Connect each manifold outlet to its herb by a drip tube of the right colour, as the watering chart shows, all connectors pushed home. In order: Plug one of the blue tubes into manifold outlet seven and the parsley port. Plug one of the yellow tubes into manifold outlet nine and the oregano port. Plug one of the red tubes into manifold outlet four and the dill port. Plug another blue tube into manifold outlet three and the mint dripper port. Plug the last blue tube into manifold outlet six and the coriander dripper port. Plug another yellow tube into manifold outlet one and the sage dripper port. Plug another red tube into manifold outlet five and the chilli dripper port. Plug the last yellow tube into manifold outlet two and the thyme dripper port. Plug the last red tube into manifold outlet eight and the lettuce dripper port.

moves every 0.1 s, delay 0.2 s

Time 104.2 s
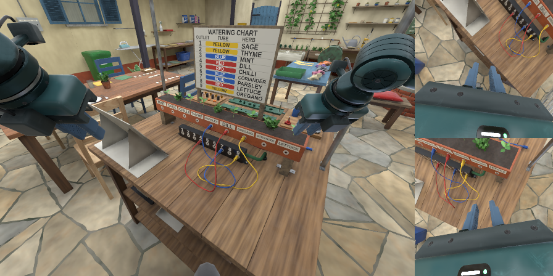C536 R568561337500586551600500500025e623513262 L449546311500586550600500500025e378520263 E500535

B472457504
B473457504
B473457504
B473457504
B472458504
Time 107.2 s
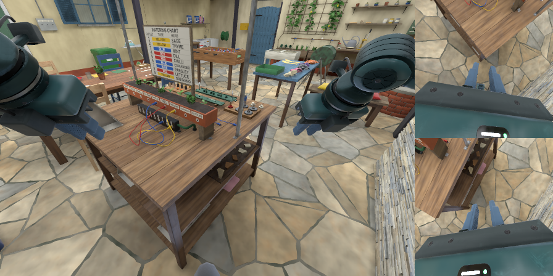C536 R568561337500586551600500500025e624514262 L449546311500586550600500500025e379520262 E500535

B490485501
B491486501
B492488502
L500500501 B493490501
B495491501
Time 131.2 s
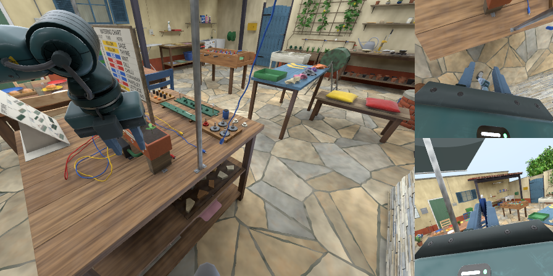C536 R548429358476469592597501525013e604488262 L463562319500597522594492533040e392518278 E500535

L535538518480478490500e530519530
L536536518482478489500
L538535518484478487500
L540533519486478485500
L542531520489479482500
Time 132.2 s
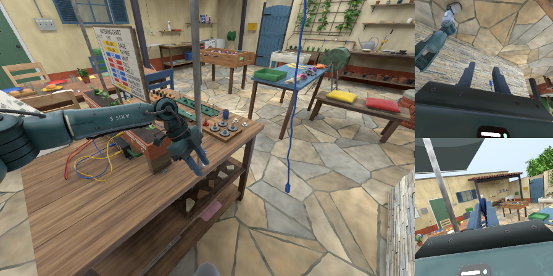C536 R548429358476469592597501525013e604488262 L504597339552584485538493592040e416543301 E500535

L543525523495478478500
L538522522496479480500
L532518519496482483500
L523512514498487487500
L515507510499492492500
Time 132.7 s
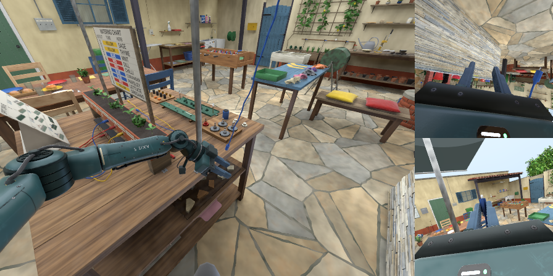C536 R548430358476469592597501525013e604488262 L525611350581559503498497600040e423563301 E500535

L507503505500496496500
L502500502
hold
hold
hold
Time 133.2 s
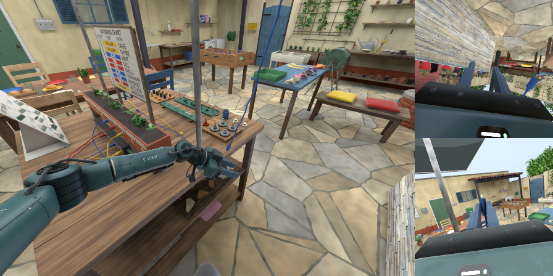C536 R548430358476469592597501525013e604488262 L531614353586550510488500599040e428571300 E500535

hold
hold
hold
hold
hold
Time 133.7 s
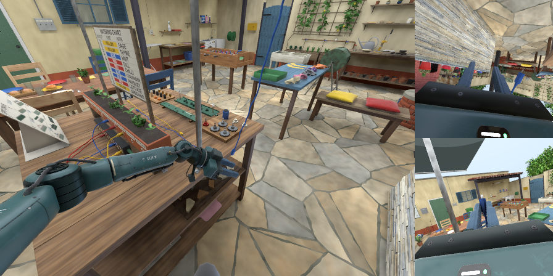C536 R548430358476469592597501525013e604488262 L531614353586550510488500599040e428571300 E500535

hold
hold
hold
hold
hold
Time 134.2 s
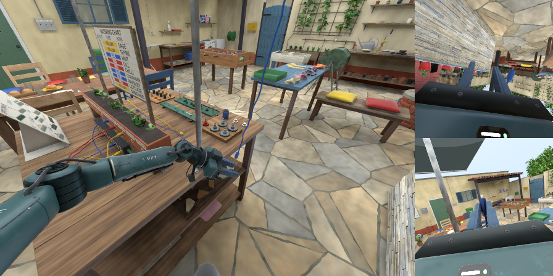C536 R548430358476469592597501525013e604488262 L531614353586550510488500599040e428571300 E500535

hold
hold
hold
hold
hold
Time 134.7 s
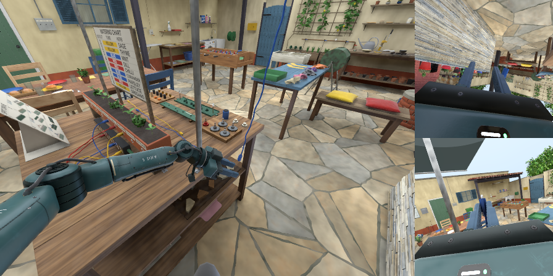C536 R548430358476469592597500525013e604488262 L531614353586550510488500599040e428571300 E500535

hold
hold
hold
hold
hold
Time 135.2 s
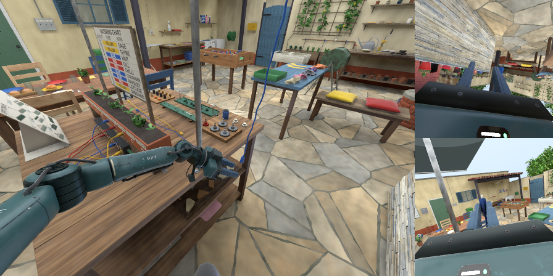C536 R548430358476469592597500525013e604488262 L531614353586550510488500599040e428571300 E500535

hold
hold
hold
hold
hold
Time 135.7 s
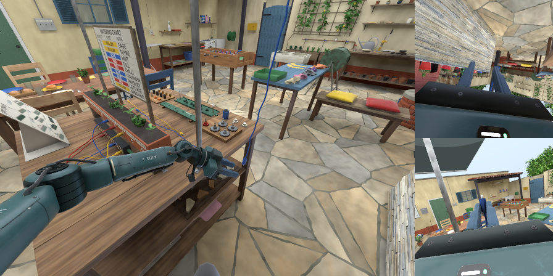C536 R548430358476469592597500525013e604488262 L531614353586550510488500599040e428571300 E500535

hold
hold
hold
hold
hold
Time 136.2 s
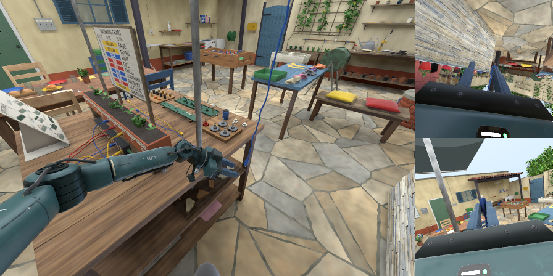C536 R548430358476469592597501525013e604488262 L531614353586550510488500599040e428571300 E500535

hold
hold
hold
hold
hold
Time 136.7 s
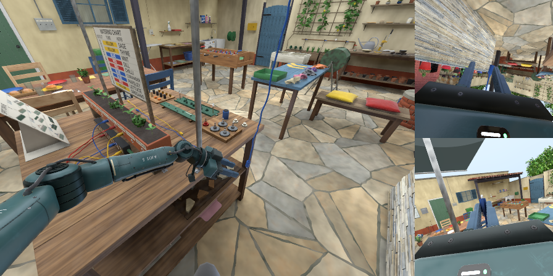C536 R548430358476469592597500525013e604488262 L531614353586550510488500599040e428571300 E500535

hold
hold
hold
hold
hold
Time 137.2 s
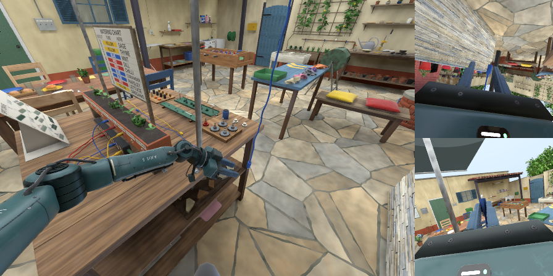C536 R548430358476469592597500525013e604488262 L531614353586550510488500599040e428571300 E500535

hold
hold
hold
hold
hold
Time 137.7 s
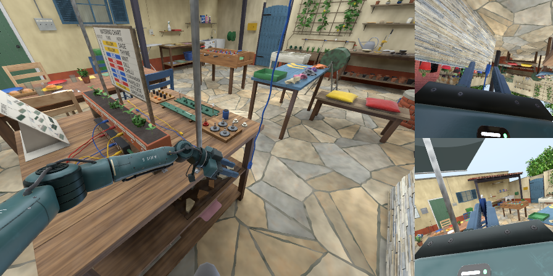C536 R548430358476469592597500525013e604488262 L531614353586550510488500599040e428571300 E500535

hold
hold
hold
hold
hold
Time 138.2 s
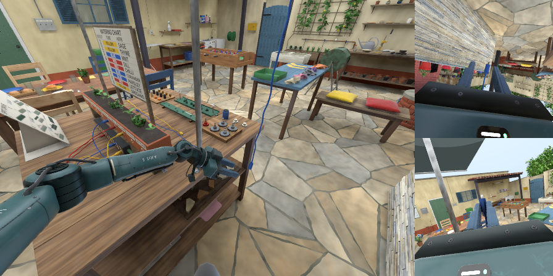C536 R548430358476469592597500525013e604488262 L531614353586550510488500599040e428571300 E500535

hold
hold
hold
hold
hold
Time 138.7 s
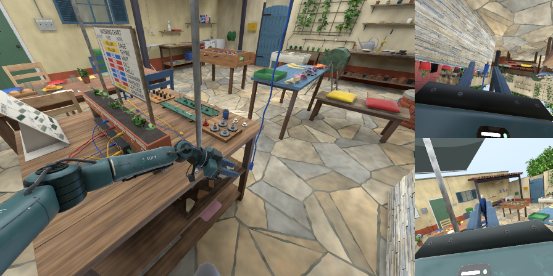C536 R548430358476469592597501525013e604488262 L531614353586550510488500599040e428571300 E500535

hold
hold
L506500503
L514500506502500500500
L523501509503500500500
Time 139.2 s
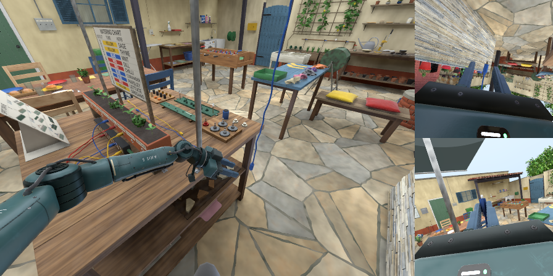C536 R548429358476469592597500525013e604488262 L531614354586550510488500599040e428571300 E500535

L528501512503500500500
L529500511
L527499508501499500500
L522500504501499500500
L515500502
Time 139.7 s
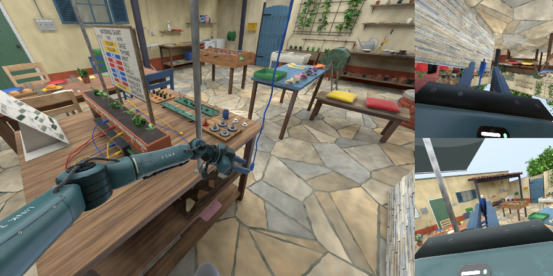C536 R548430358476469592597501525013e604488262 L543614358586550512488497599040e441572302 E500535

L508500501
hold
hold
L499500500500500500460
hold
hold
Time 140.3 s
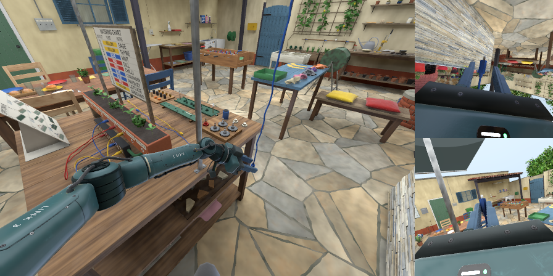C536 R548429358476469592597500525013e604488262 L549614359586550513487496599040e448572302 E500535

hold
hold
hold
hold
hold
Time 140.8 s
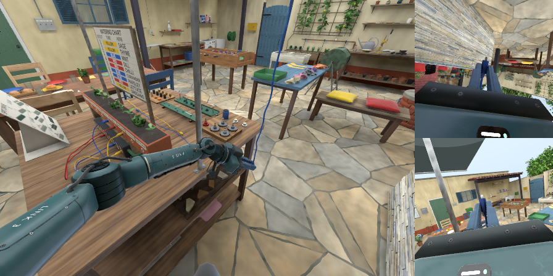C536 R548430358476469592597500525013e604488262 L549614359586550513487496599014e448572302 E500535

hold
R501505498498500500500 L495496498502502502500
R503511496496501499500 L488491495504504504500
R505520493493501499500 L478483492506507507500
R507528490490502499500 L470476488508510510500
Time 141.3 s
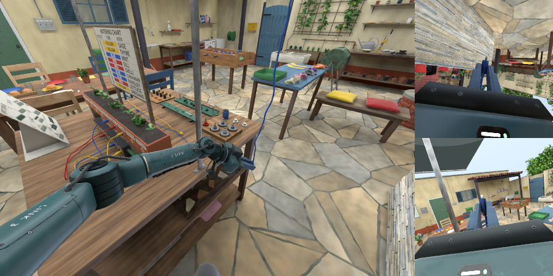C536 R548431358476470593597501525013e604488262 L547613359585551512489494599013e447571302 E500535

R510537488487502498500 L461469485510512512500
R511542485485502498500e518513492 L456465481512514514500
R511545484484502498500e518516496 L453463481513515516500e461454497
R511545484483503498500e517516497 L452462481513516516500e465454493
R512544484483503498500 L452462482512516516500
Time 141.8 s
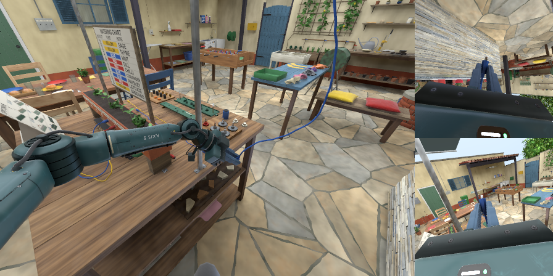C536 R553448352479491597598503521013e612492257 L529598351575565507511476596013e429556304 E500535

R511544484484502498500 L452462481512515516500
R511544484484502498500 L452462482512515516500
R512545483483503498500e512514497 L451462482513515516500
R512545483483503498500e511514497 L450463482513516516500
R512547482483503497500e511513495 L449464482513516517500
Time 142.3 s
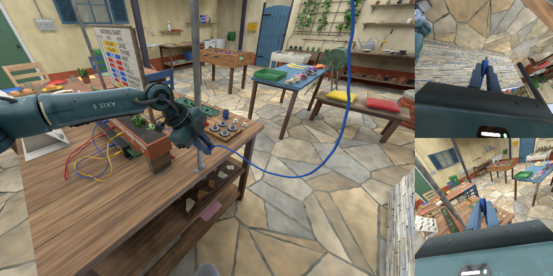C536 R559471344484520597599505516013e620500254 L504579342556583507544463582013e412535299 E500535

R512547481483502497500e510511492 L448467482513517517500
R513548480482503498500e510511492 L447468481514517518500
R514550479481503498500e509512493 L445470481515517518500
R514550479481503498500e509512494 L444471481515518519500
R513551479481503497500e509513495 L444472481514518519500
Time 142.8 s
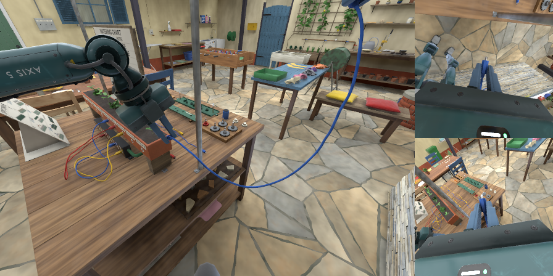C536 R565496334490549587599505509013e625506251 L478562332533593517575463555013e398523286 E500535

R513551478481503497500e508513495 L444471482514518519500
R514551478481503497500e508514495 L444471482515518519500
R514548478482503498500 L445471482515517518500
R512544480484503498500 L451474483513515516500
R510538483486502498500 L458477486511513514500
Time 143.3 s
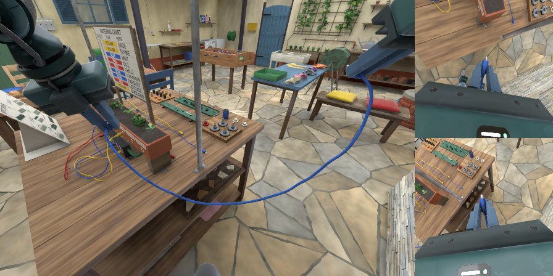C536 R572523322497575566600502503013e630513248 L449547322510592537596482519013e384520267 E500535

R507527488489502498500 L469483491508510511500
R505517492492501499500 L480489494505507508500
R502508496 L490495497
L497498499501501501500
hold
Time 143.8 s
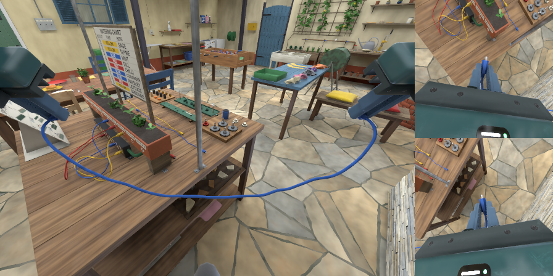C536 R577538316500587550600500500013e632519248 L432539316501587550600500499013e376525254 E500535

hold
R500500500
hold
hold
B500501499
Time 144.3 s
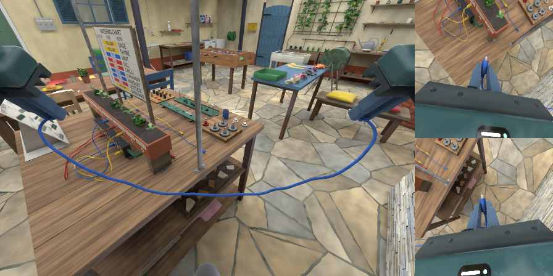C536 R576538315500587550600500500013e633519247 L432538316501586550600500499013e375525253 E500535

B498503498
B496506495
B495510493
B494513490
B492516488
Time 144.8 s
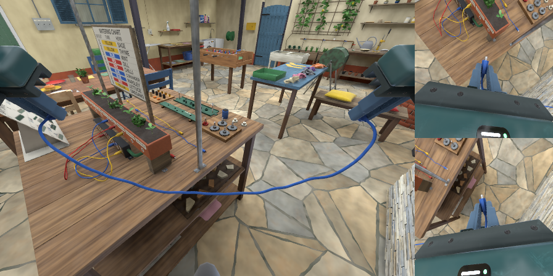C536 R576538315500587550600500500013e633519248 L432538316501586550600500499013e375525253 E500535

B490518486
B489521484
B487523482
B486526481
B485529479
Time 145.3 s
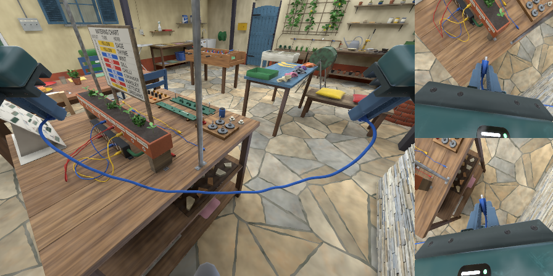C536 R576538315500587550600500500013e633519249 L432538316501586550600500499013e376525253 E500535

B484531477
B483533475
B482534474
B482536473
B481538472
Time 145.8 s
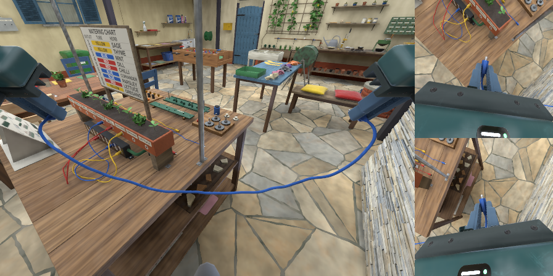C536 R576538315500587550600500500013e634519250 L432538316501586550600500499013e377525253 E500535

B480539471
B479540470
B479541469
B479542468
B479542468
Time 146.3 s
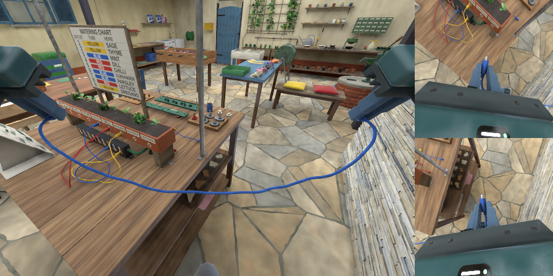C536 R576538315500587550600500500013e634519250 L432538316501586550600500499013e377525253 E500535

B479542468
B479542469
B479542469
B478542469
B479541469
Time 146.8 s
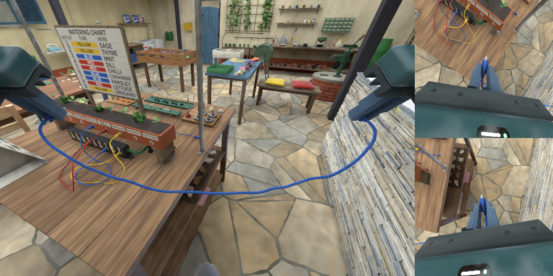C536 R576538315500587550600500500013e634519250 L432538316501586550600500499013e377525253 E500535

B480540470
B481538471
B481537472
B481535473
B482534475
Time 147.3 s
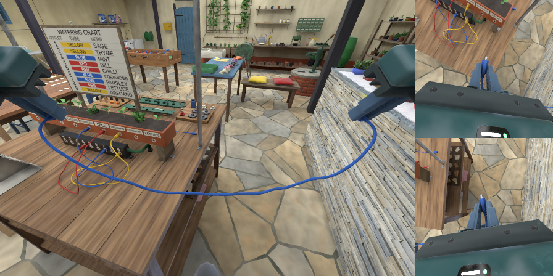C536 R577538315500587550600500500013e634519250 L432538316501586550600500499013e377525253 E500535

B483532476
B485530478
B486527479
B487525481
B488523483
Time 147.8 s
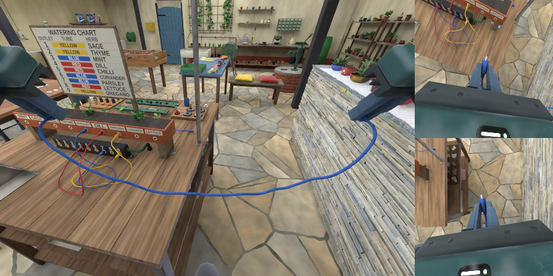C536 R577538315500587550600500500013e634519249 L432538316501586550600500499013e376525253 E500535

B490520485
B491517487
B492514489
B494511492
B496508494
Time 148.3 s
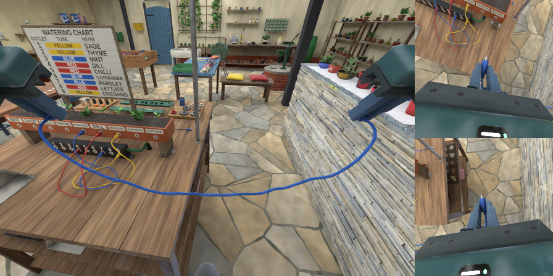C536 R577538315500587550600500500013e633519248 L432538316501586550600500499013e376525253 E500535

B497505496
hold
R501500500 B500501499
B500502500
B500505500
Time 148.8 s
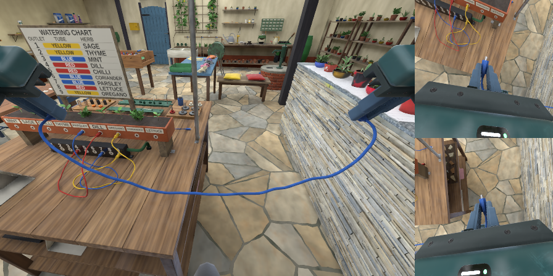C536 R577538315500587550600500500013e633519247 L432538316501586550600500499013e375525253 E500535

B500507500
B501508499
B501509499
B501511498
B501513498
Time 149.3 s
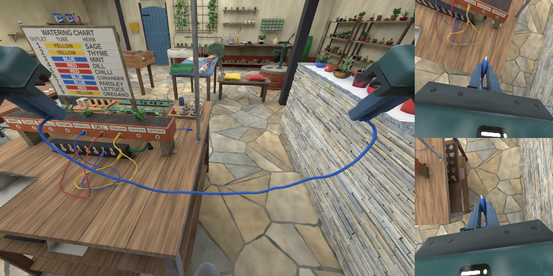C536 R577538315500587550600500500013e633519247 L432538316501586550600500499013e376525253 E500535

B501515498
B501517499
B502518499
B502520498
B502521497
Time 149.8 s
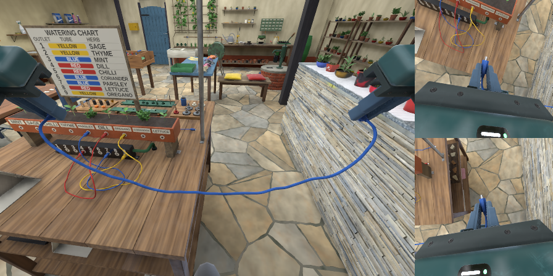C536 R577538315500587550600500500013e633519247 L432538316501586550600500499013e376525253 E500535

B502523497
B502524498
B502526498
B502527497
B502529497
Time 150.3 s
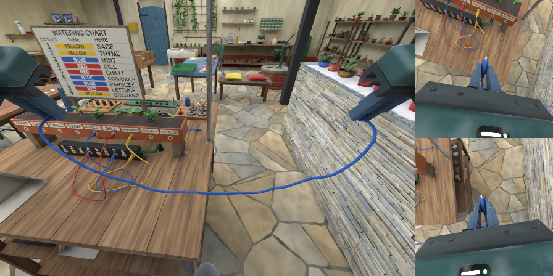C536 R577538315500587550600500500013e634519247 L432538316501586550600500499013e376525253 E500535

B502530497
B503532497
B503533496
B503534496
B503535496
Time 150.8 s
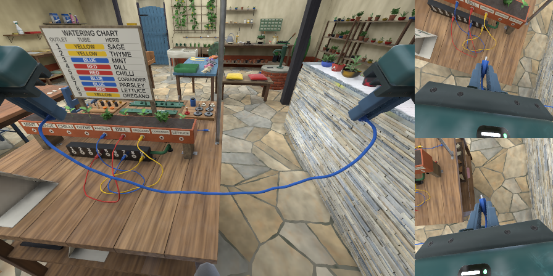C536 R577538315500587550600500500013e634519247 L432538316501586550600500499013e377525253 E500535

B503535497
B503536496
B503538496
B503539496
B503539496
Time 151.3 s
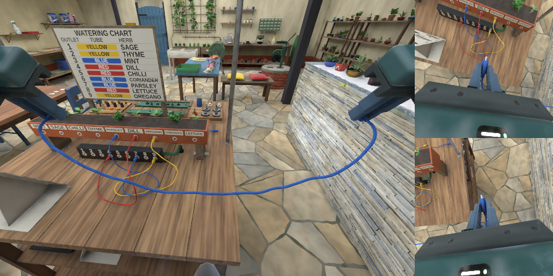C536 R577538315500587550600500500013e634519247 L432538316501586550600500499013e377525253 E500535

B503540496
B503541496
B504541496
B504541496
B504542495
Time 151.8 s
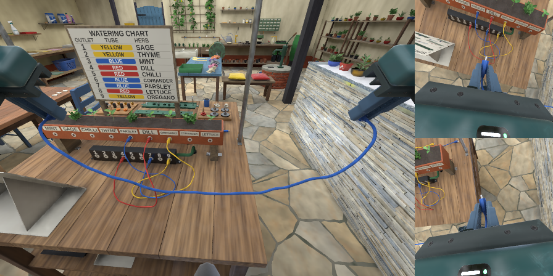C536 R577538315500587550600500500013e635519247 L432538316501586550600500499013e377525253 E500535

B503543495
B503543495
B503543496
B504543496
B504542496
